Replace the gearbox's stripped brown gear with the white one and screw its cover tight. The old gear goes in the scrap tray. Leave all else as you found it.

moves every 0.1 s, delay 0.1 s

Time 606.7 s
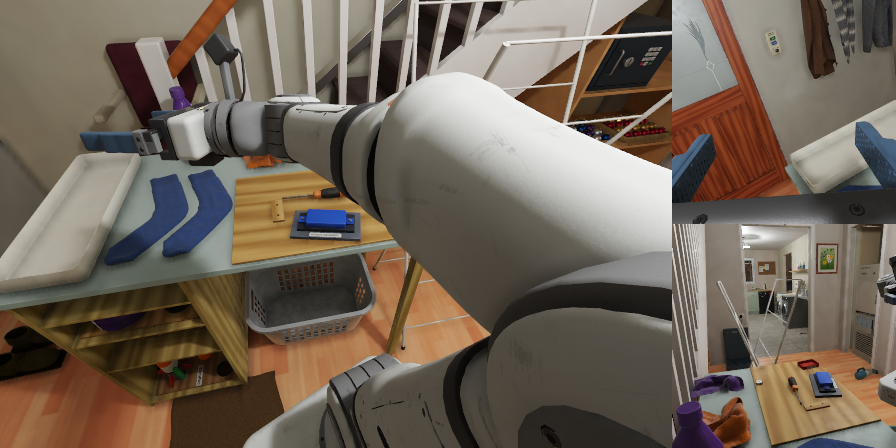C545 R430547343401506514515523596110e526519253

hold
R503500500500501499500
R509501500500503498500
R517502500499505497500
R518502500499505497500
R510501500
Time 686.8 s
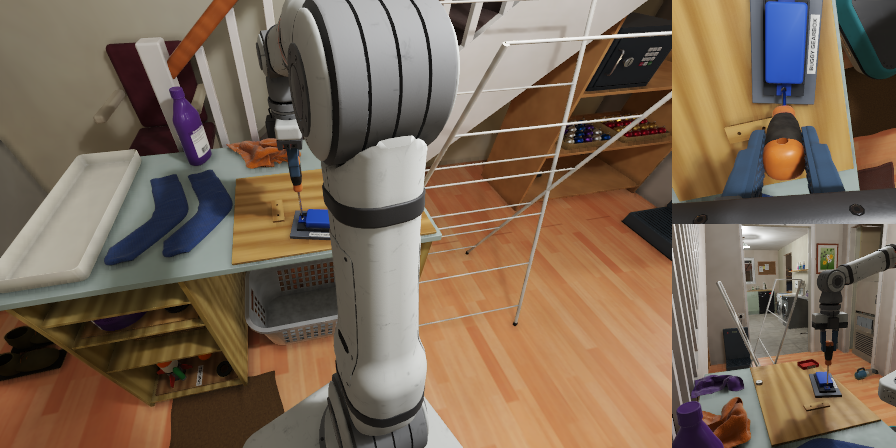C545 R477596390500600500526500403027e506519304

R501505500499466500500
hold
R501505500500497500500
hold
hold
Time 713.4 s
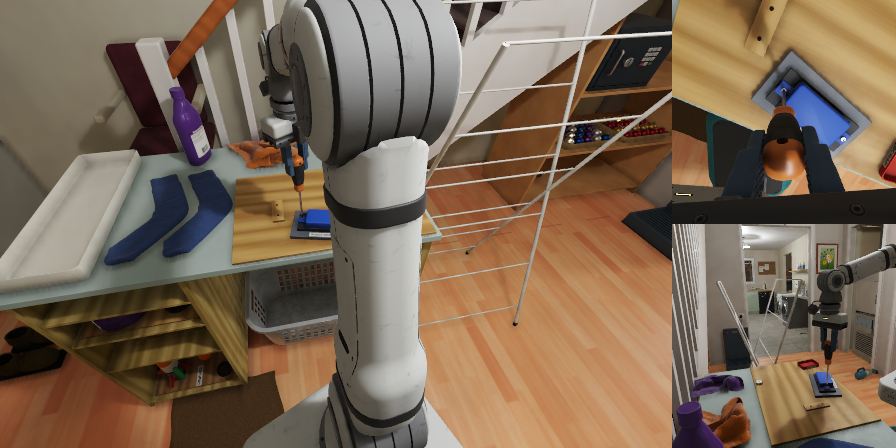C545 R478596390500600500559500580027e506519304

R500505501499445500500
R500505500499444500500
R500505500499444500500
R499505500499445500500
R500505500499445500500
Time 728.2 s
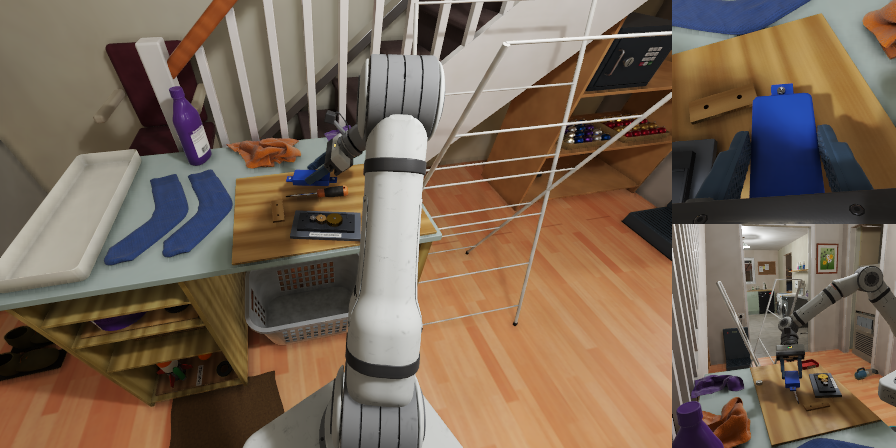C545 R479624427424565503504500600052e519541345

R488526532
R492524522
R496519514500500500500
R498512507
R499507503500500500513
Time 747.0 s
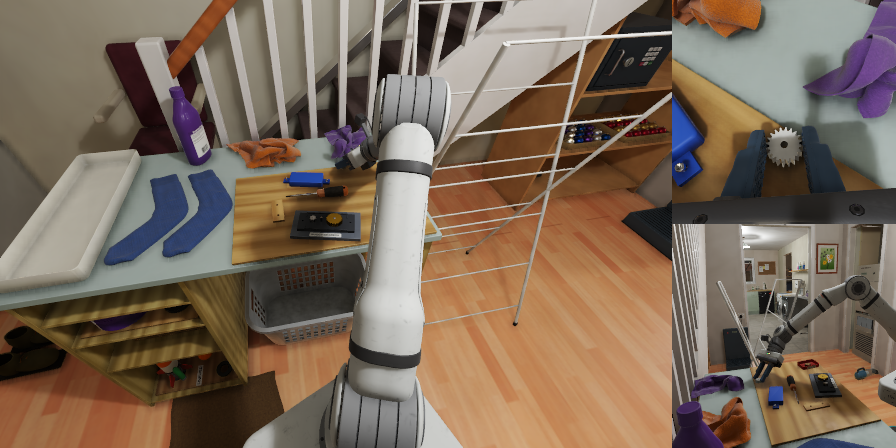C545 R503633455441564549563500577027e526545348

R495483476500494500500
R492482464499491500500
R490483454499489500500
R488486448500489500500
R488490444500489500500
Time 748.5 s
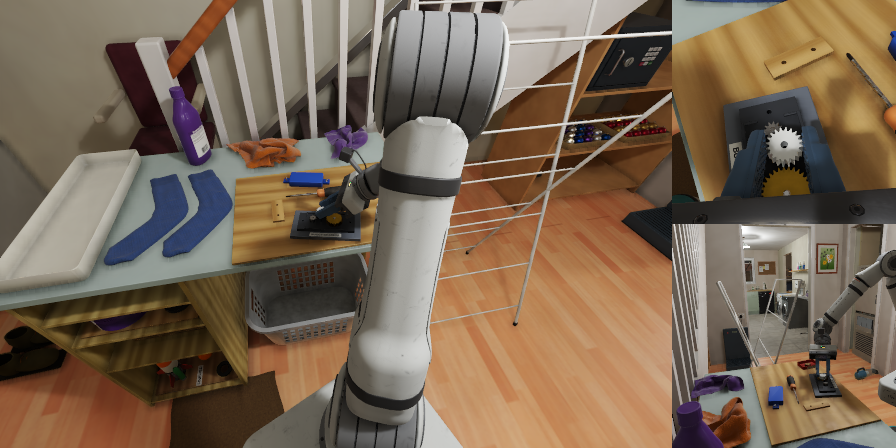C545 R489627391425564516521500598027e522523317

R500500500
hold
hold
R500501498
R500501497
R500502498
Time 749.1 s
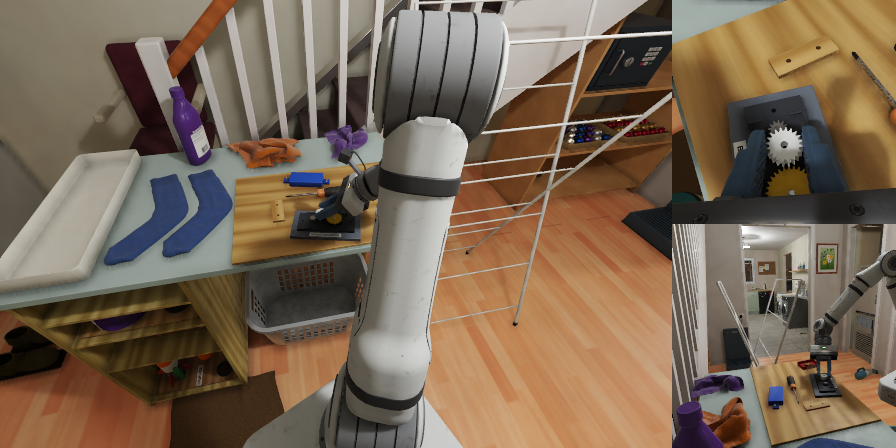C545 R489627390425565515520500598027e522523317

R500504499
R499506500
R499505500
R500505500
R500505500
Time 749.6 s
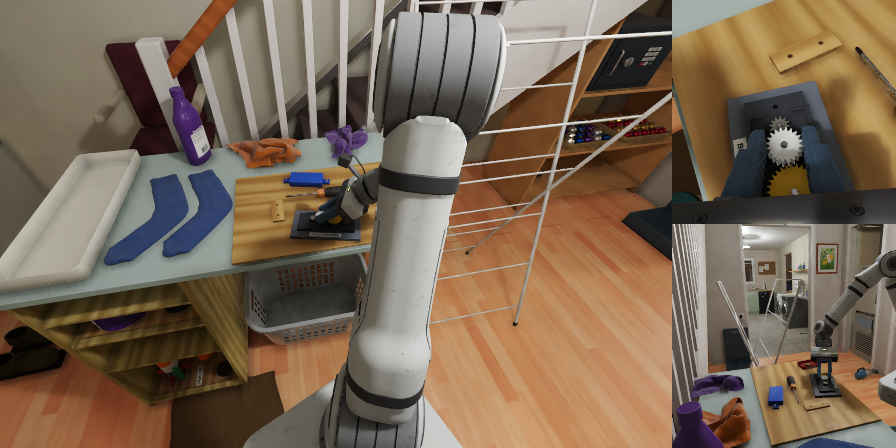C545 R489630390425565515520500598027e522524318

R500505500
R500505500
R501504499
R501504499
R500505500
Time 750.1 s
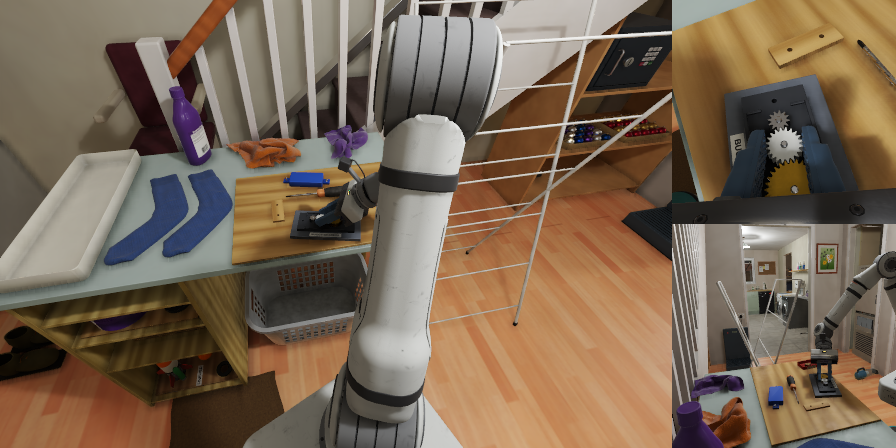C545 R489632390425564516521500598027e522525320

R500506500
R500500500
hold
hold
hold
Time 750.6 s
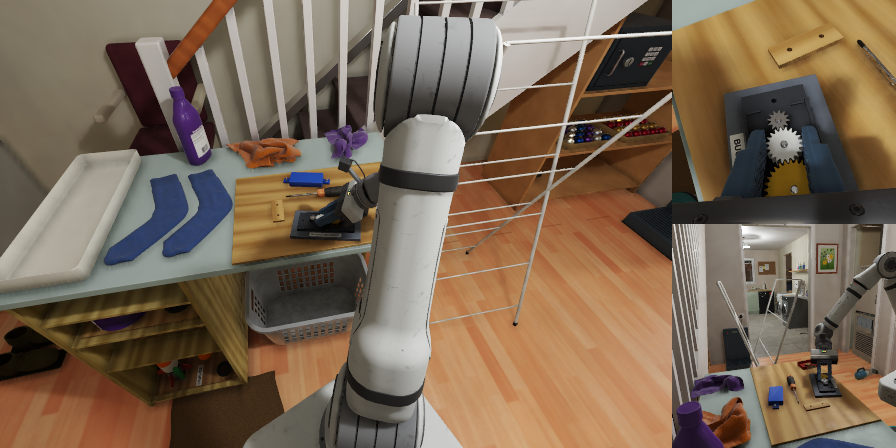C545 R489632390425564515520500598027e522525320

hold
hold
R500500500500500500510
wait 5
R500498500
R500496500
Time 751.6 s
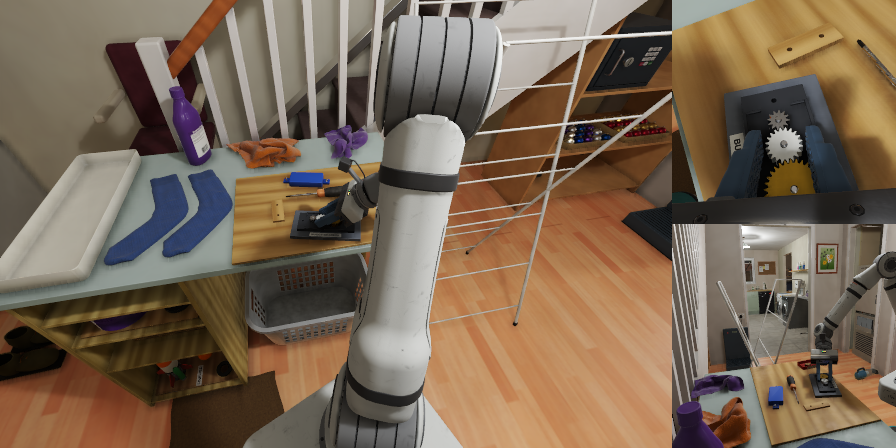C545 R489632390425564516521500598033e522525320

R500493500
R500488500
R500482501
R501479503
R500478511501499500500
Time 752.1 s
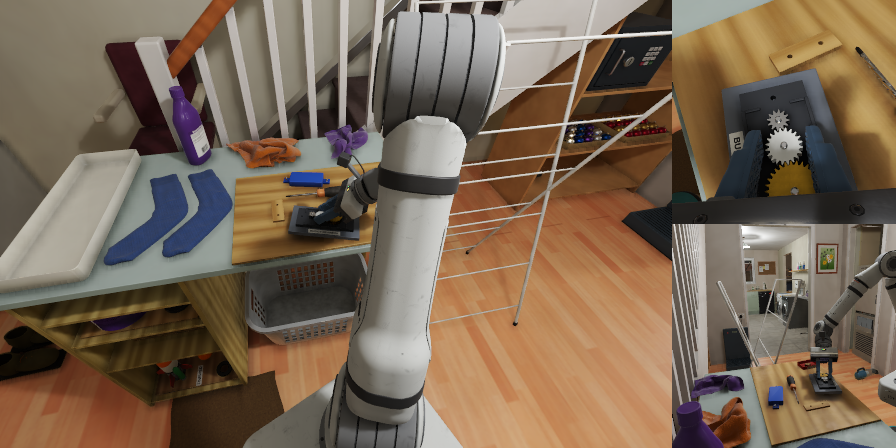C545 R489628390425565515520501598033e522524317

R498477520501497500540
R495477532501497501500
R493478542500496501500
R491483548500495501500
R490493553500496500500
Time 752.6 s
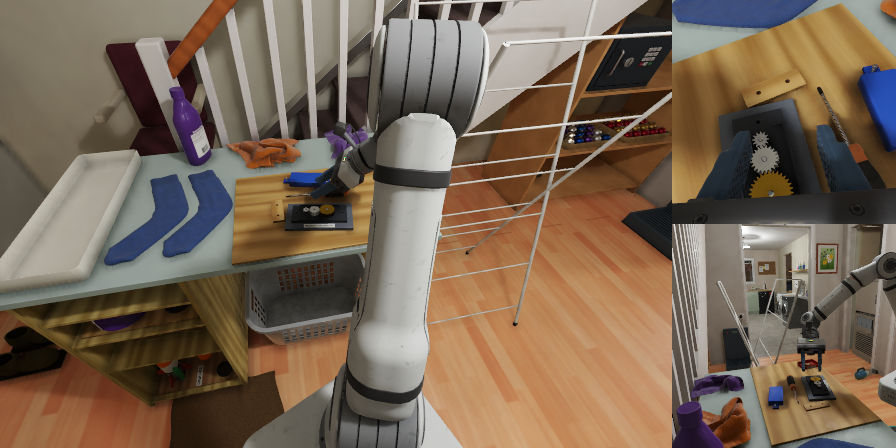C545 R486617409424565510514500599059e521528326

R489501556500496500500
R489505554500496500500
R491511547500496500500
R492513538501496500500
R494512526
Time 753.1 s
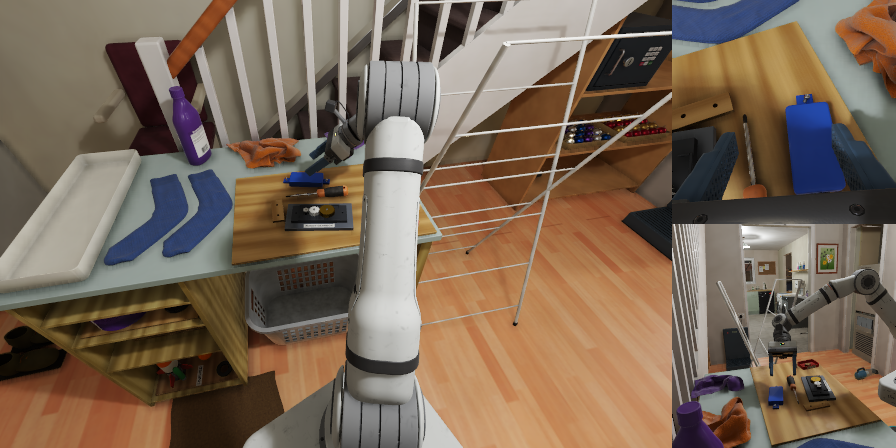C545 R480620434424565504505500600073e520543347

R496509517500499501500
R498504508
hold
hold
hold
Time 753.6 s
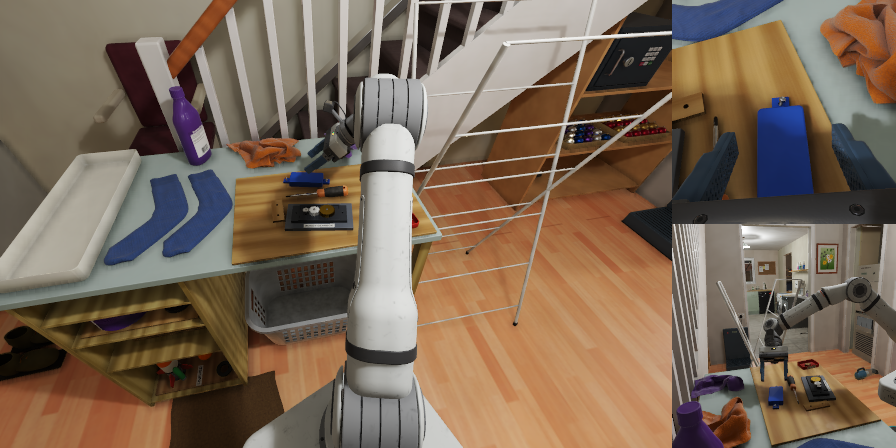C545 R479622439423564503504501600073e520548352

R498504500
R496509499501500500497
R492516498
R491521498500499500497
R492523499
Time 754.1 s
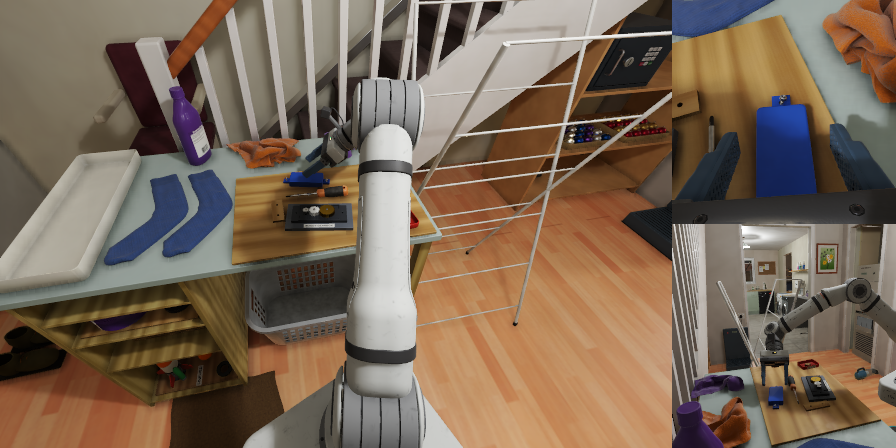C545 R476628438423564503504500600068e518549353

R495521499500500500500
R497514499
R499508499
R500504500
hold
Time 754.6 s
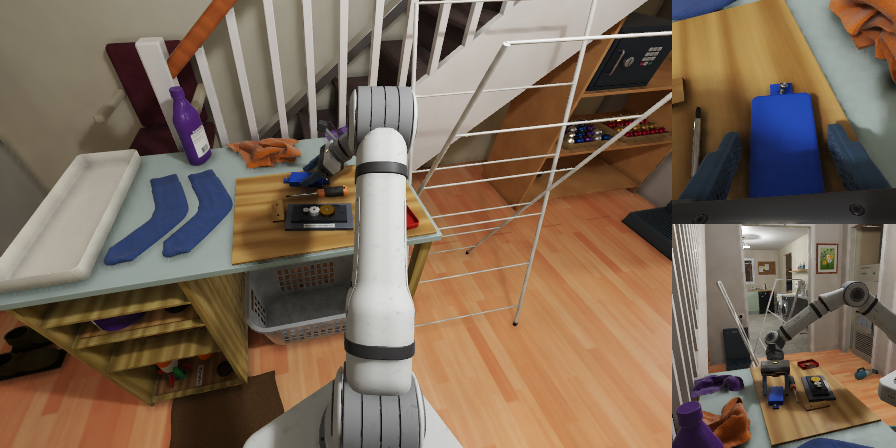C545 R475635438423564503504500600068e518552355

hold
R500499499500500500497
hold
hold
hold
R500500500500500500497
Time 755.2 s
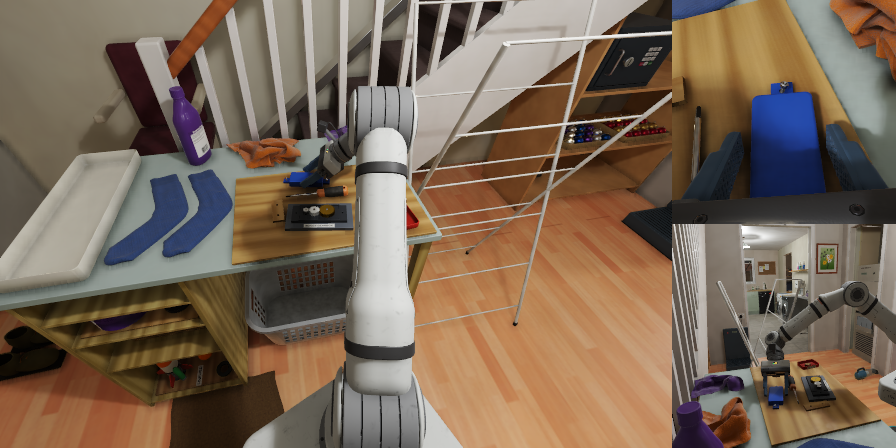C545 R475635438423564503504500600065e518551355

hold
R500500500500500500497
hold
R500499500500500500497
hold
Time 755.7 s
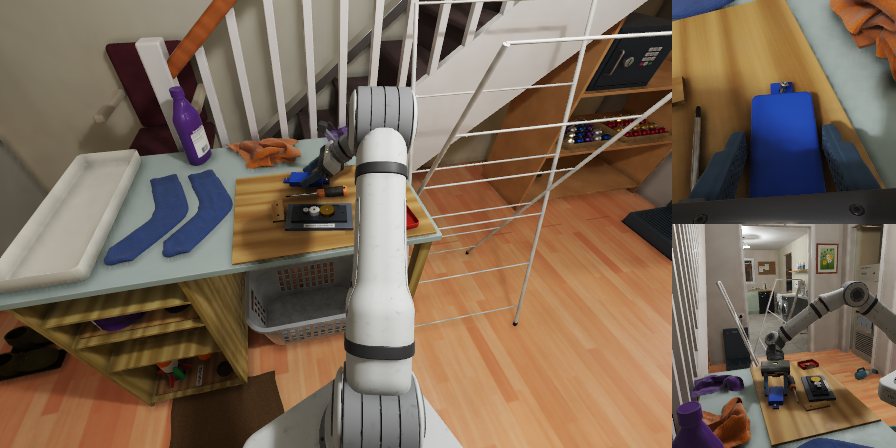C545 R475635438423564503504500600056e518551355

R500500500500500500497
R500500500
R500500500500500500497
hold
hold
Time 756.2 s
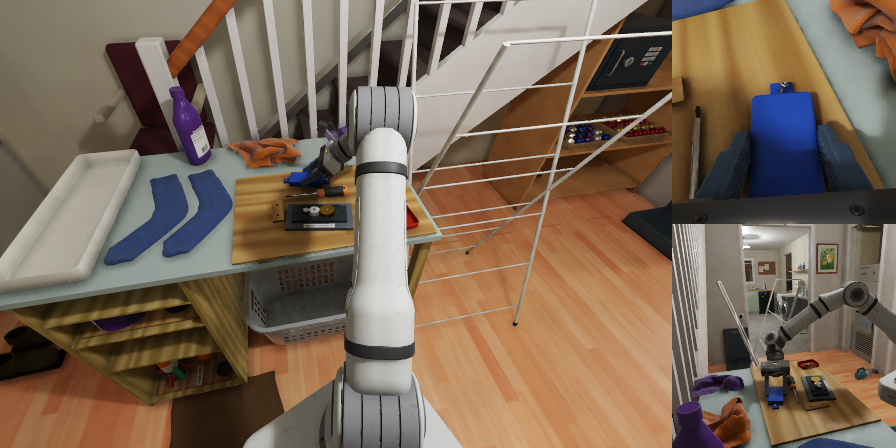C545 R475635438424564503504500600052e518552355

hold
R500498500
R500496500
R500493500
R501491499
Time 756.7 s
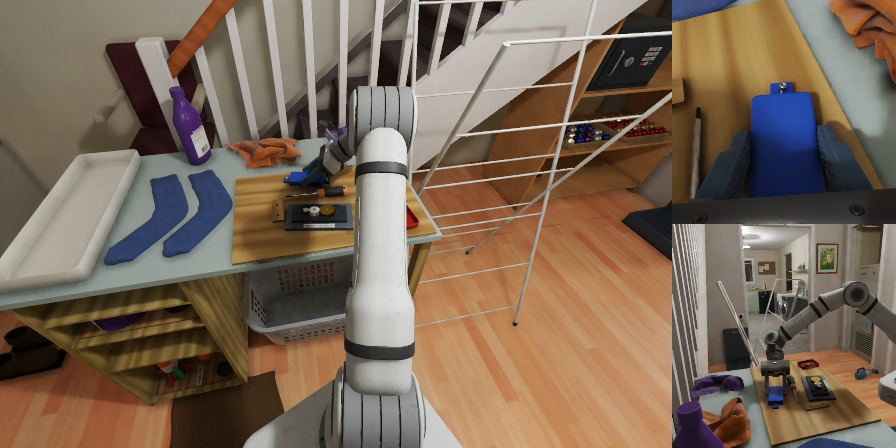C545 R475634438424564503504500600052e518551355

R501489497
R502486494
R505483487
R508481479
R511482470
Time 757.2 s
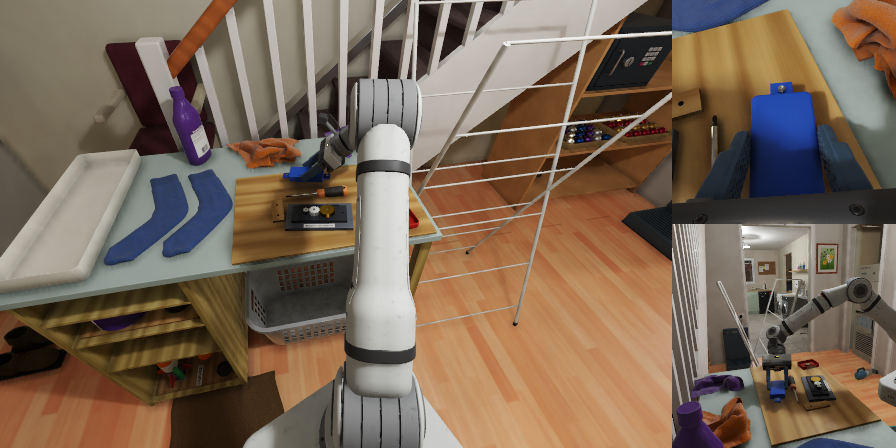C545 R476627434424564503504500600052e518545349

R514484462
R516487456
R516491453
R517496452
R516501452
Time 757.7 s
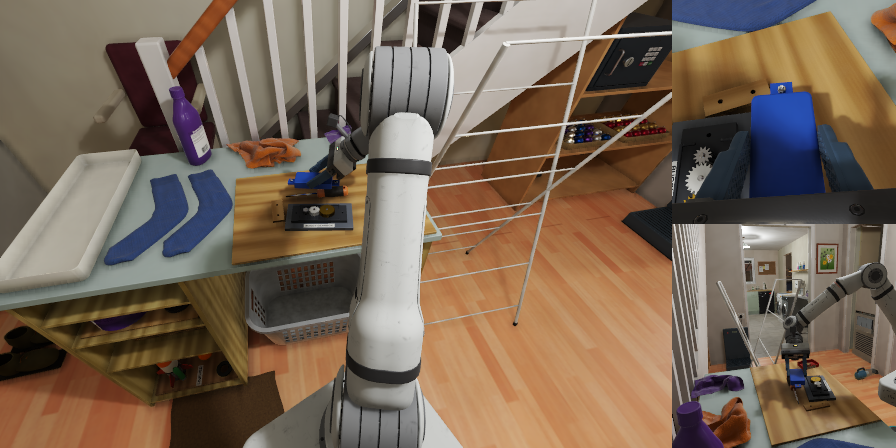C545 R484621413423564504505499600052e521531331

R515506455
R514510459
R511513467
R508513476
R504511487
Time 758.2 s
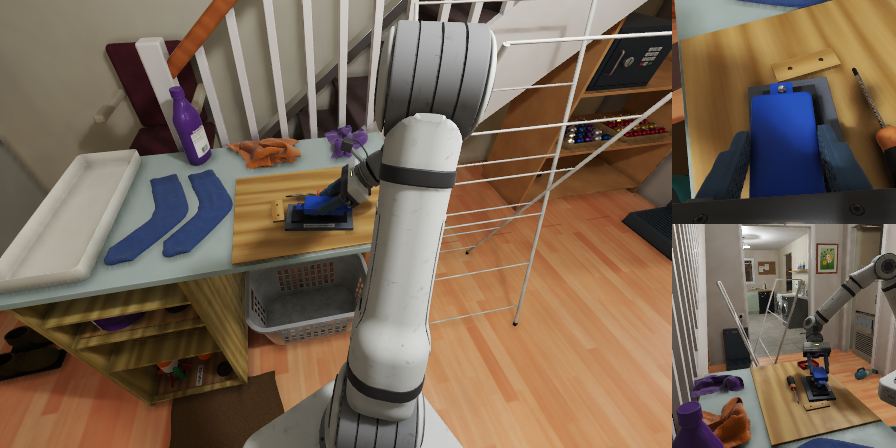C545 R491625392423564504505499600052e523526321

R502507494
R501504498
hold
hold
hold
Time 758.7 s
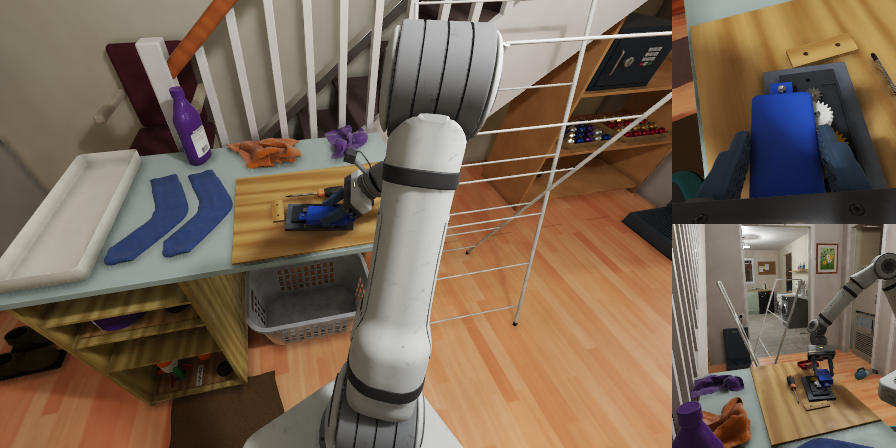C545 R492628389424564504504499600052e524526322

R500500500503501496500
R500501500506501494500
R499502500505500495500
R500504501
R500505500
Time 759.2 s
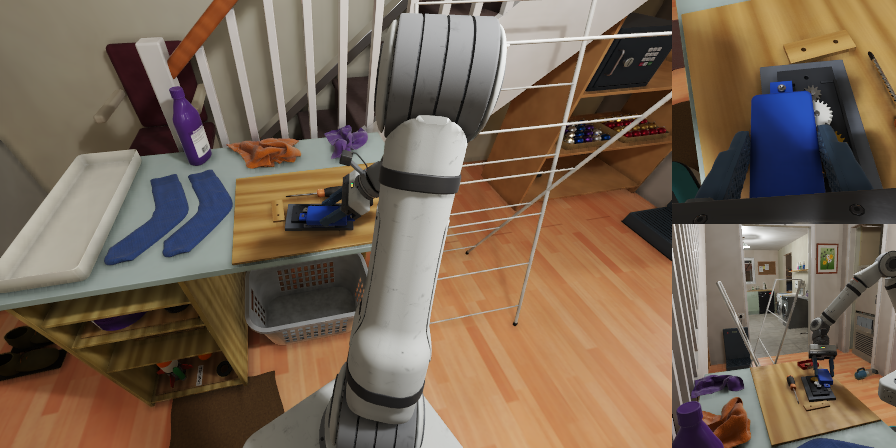C545 R492628390427568508504493600052e522524319

R499505500
R498505500
R497504500
R496503500499500500500
R497504500499500502500
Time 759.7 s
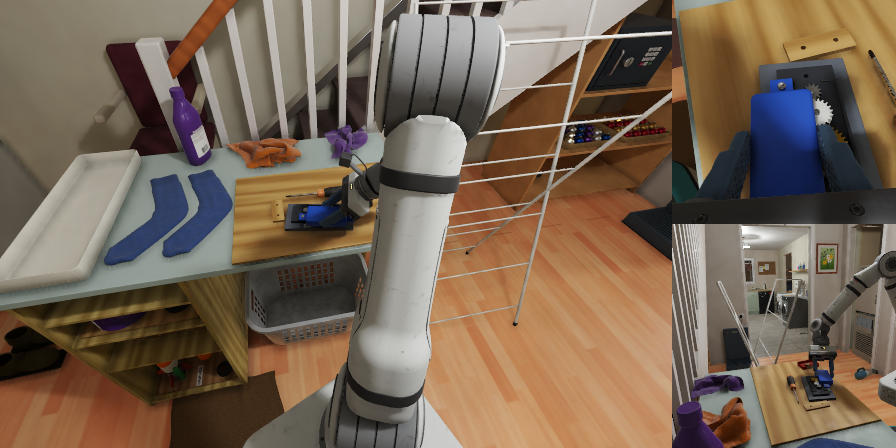C545 R491629390427568509505492600052e522524319

R498504500499500504500
R499505500499500504500
R499505499
R499505498498500501500
R500504497497500500500
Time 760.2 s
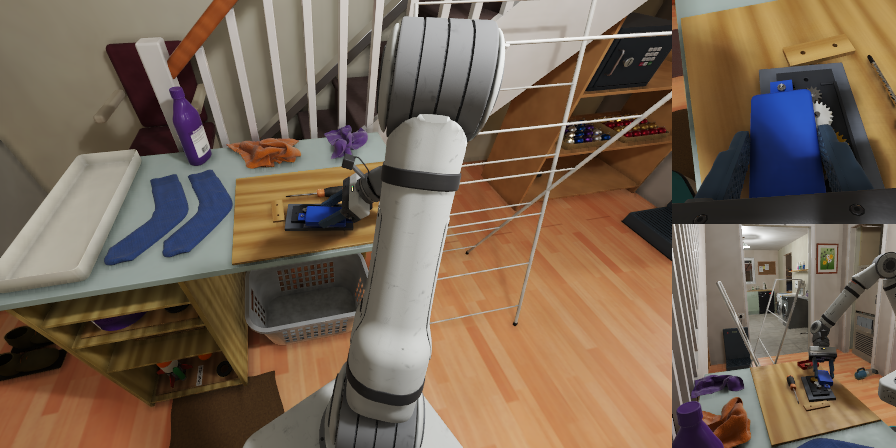C545 R491629390424564509505492600052e523525321

R500504497496499500500
R500505498494499500500
R500506500492500500500
R500507501
R500508501496500499510
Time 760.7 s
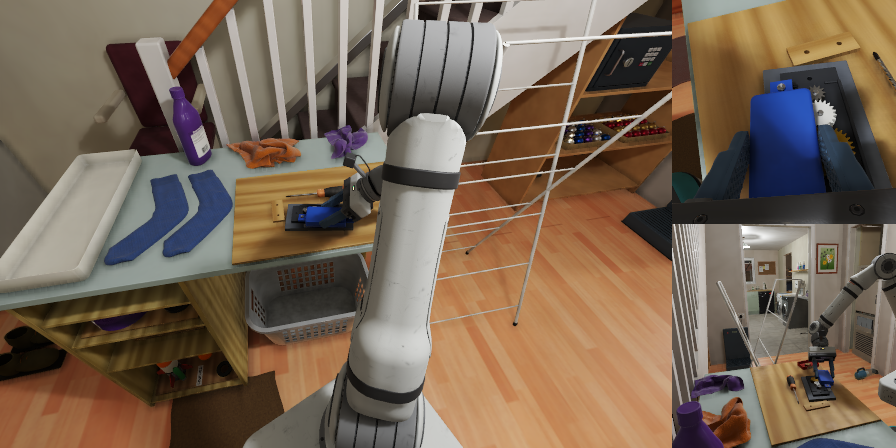C545 R491629389423564505505498600052e524526323

R500508501
hold
hold
hold
hold
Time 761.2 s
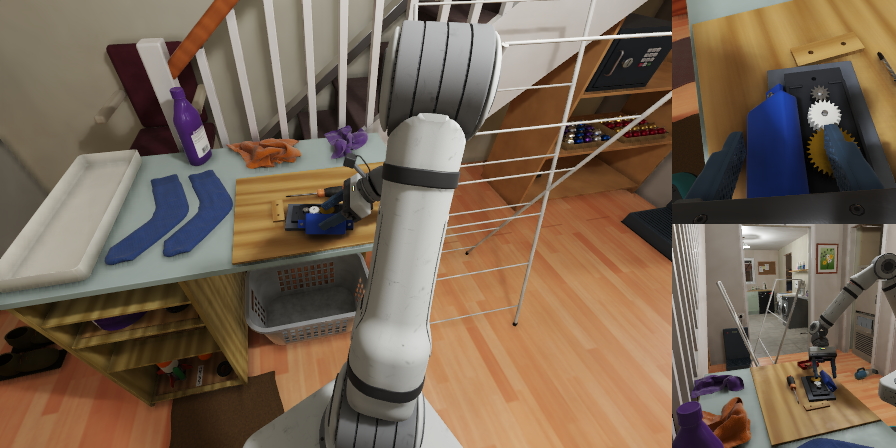C545 R491629389423563504504499600061e524526323

hold
hold
hold
R492510524497499498500
R484511540496496497497
R485511532
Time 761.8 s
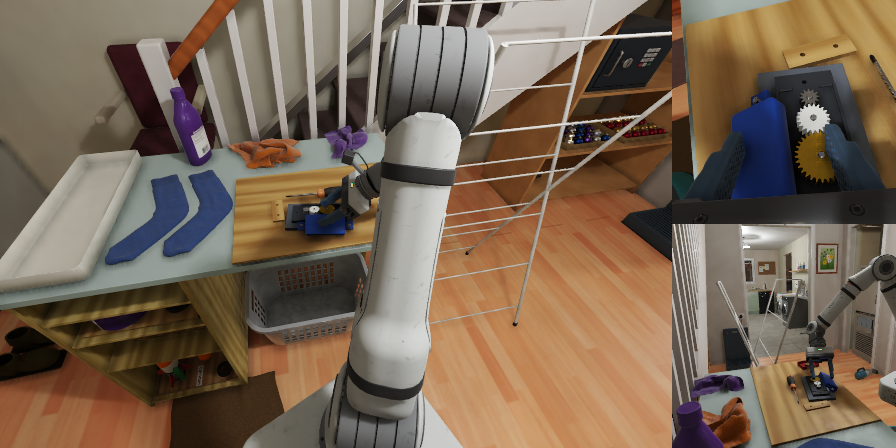C545 R490629393423563501501500600061e523528326

R499501502501500500503
hold
hold
R499502502500501499500
hold
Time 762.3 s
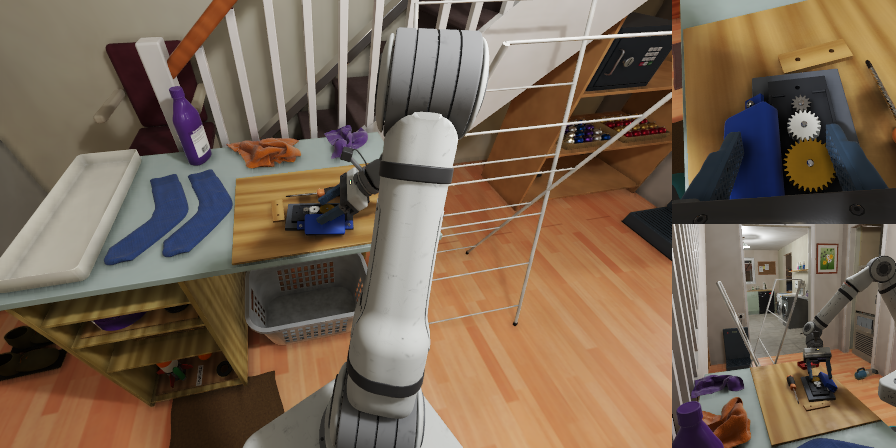C545 R489629393422563501501500600064e523528327

R500500502500500499497
R500493501
R500486501
R500482500501501500497
R500484501501502500503
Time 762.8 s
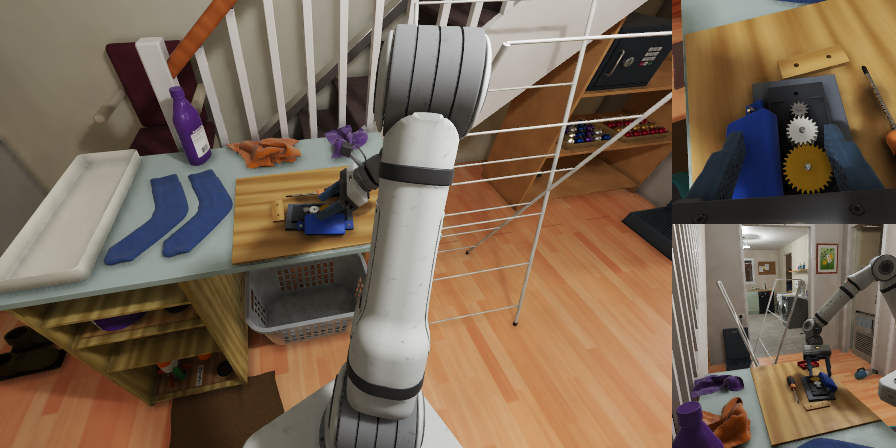C545 R489625394423564502502500600059e523527323

R500489503501507499500
R500493505501513498500
R500495508502521498500
R500493510502528497500
R501492511502533496500
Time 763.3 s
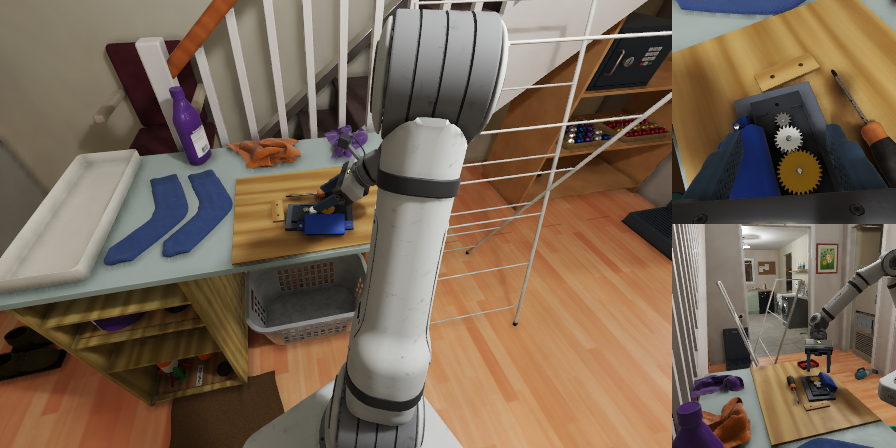C545 R489620397429566525531497595064e520522312

R501491510502535496500
R503492509502535498500
R504492507501533499500
R504493505500532499500
R504493504500530498500
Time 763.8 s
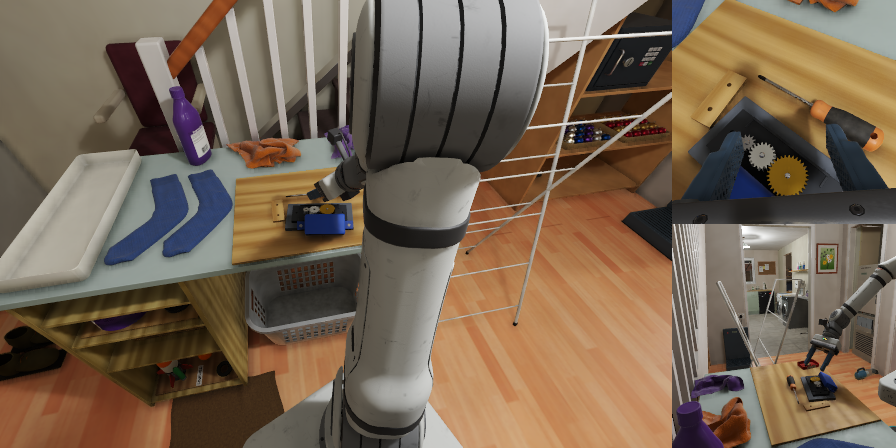C545 R491616401459567561580494560064e515517294

R505494502501528495500
R506495501501526492500
R505496499500522491500
R505496499501520491500
R505495498500521496500
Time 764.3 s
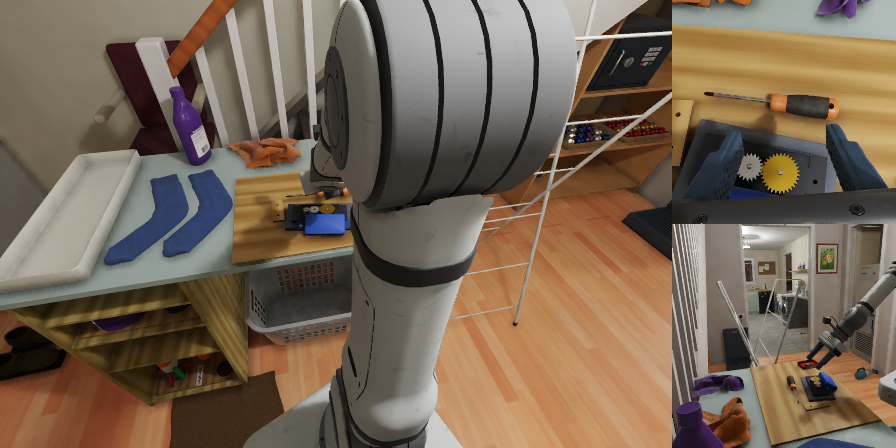C545 R493614401498570572596483520064e512516288

R504496497499526507500
R503498495498530517500
R502499494499532523500
R501499493498532525500
R501499493498533526500
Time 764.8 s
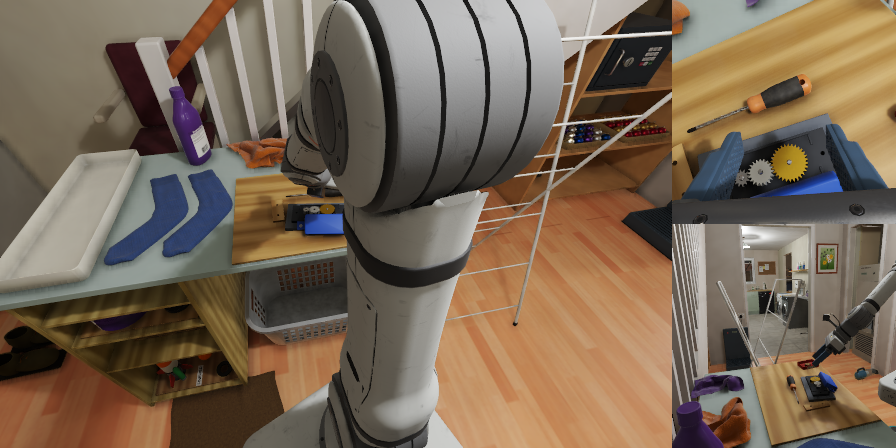C545 R494612399513575565594512468064e511516288

R501500492497534526500
R501502491497534526500
R500502491496534526500
R500503490495535526500
R499503490494536526500
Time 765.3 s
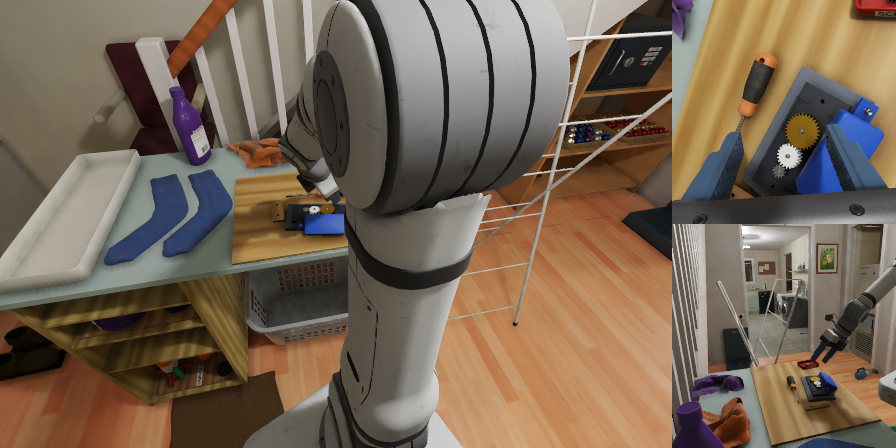C545 R495613394512585551543542420064e512516288

R499504490493537526500
R499504490492537526500
R499505489491538526500
R498505489490538526500
R498505490489538526500
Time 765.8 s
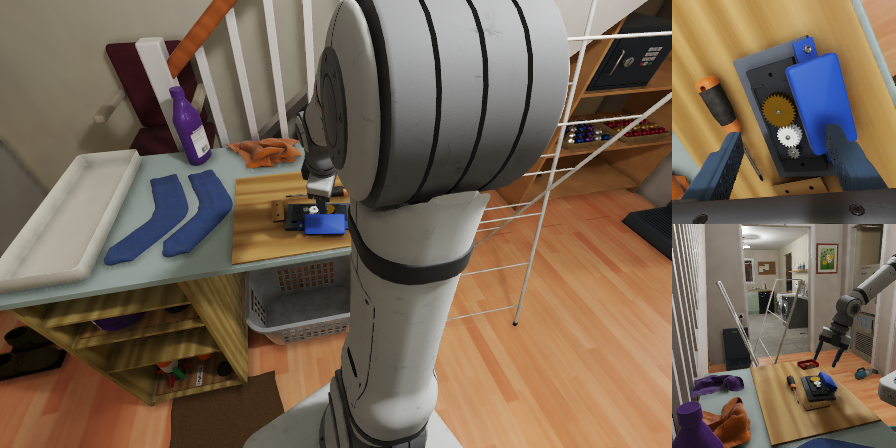C545 R494616388495595532455526415064e512516289

R498505490487539526500
R497506490486539526500
R496506490485539526500
R496506491484539527500
R497506492482540528500
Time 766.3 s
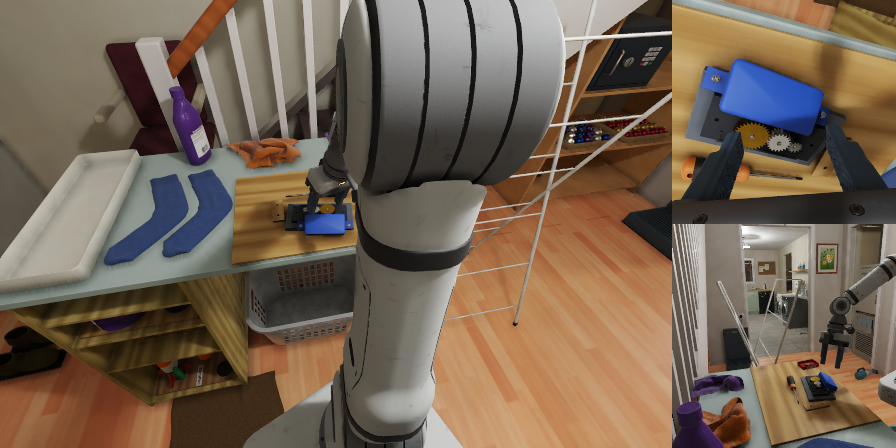C545 R493618384469593520411479460064e514517292

R497507493481540528500
R496506494479540528500
R496506495478539529500
R497506496477539529500
R497507497477538530500
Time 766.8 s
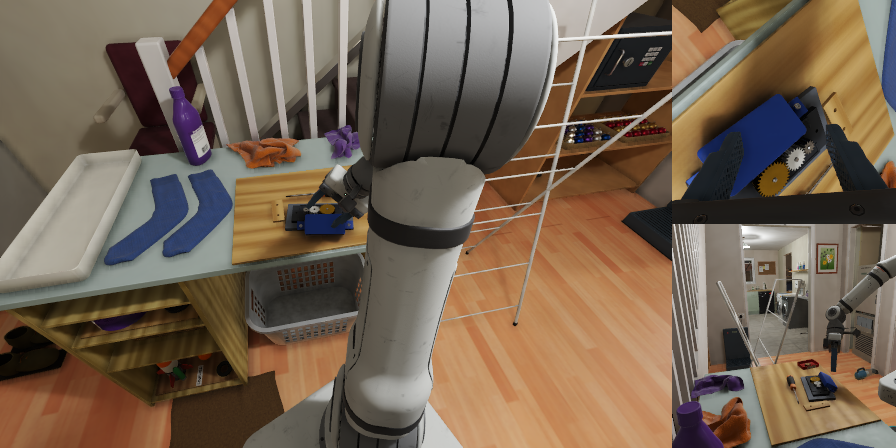C545 R491622381435573522442434547064e518518298

R498506498477536529500
R499506500480531526500
R499505500484524520500
R499503500488516514500
R500502500493510509500
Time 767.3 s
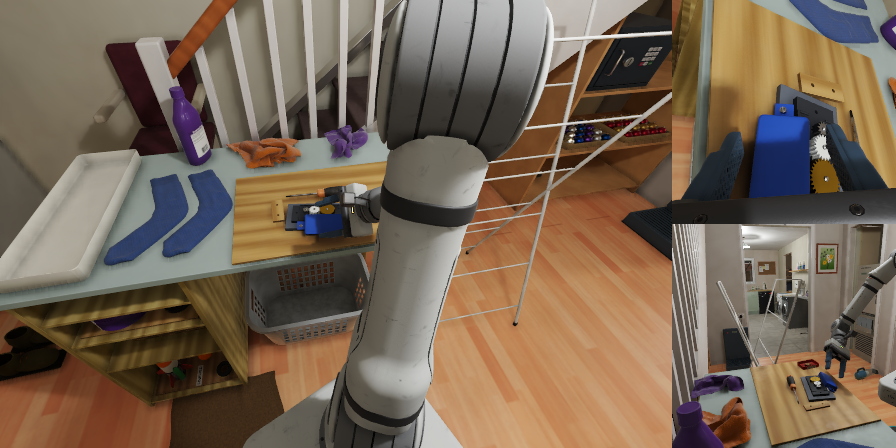C545 R491625380424555535494441581064e521519305

hold
hold
hold
R501501501500500500497
R502502502499499500500
R503503503499498500500
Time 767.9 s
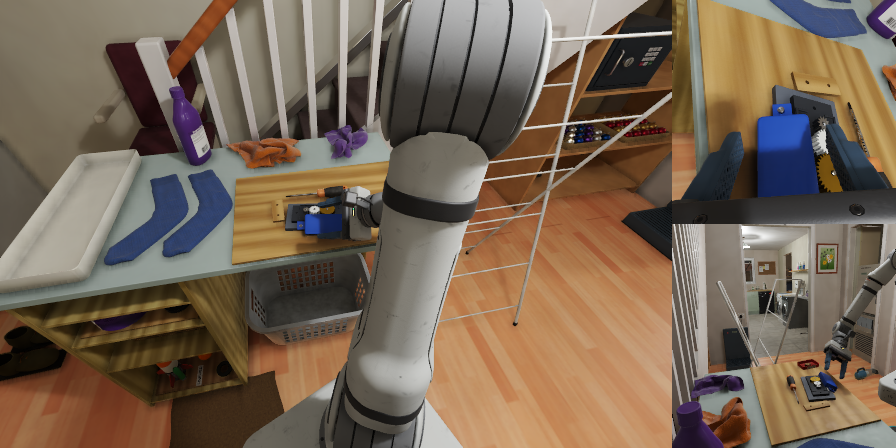C545 R491626381423553536499443582061e522520306

R502503503
R501504503
R500504503
R500504503
R499504503
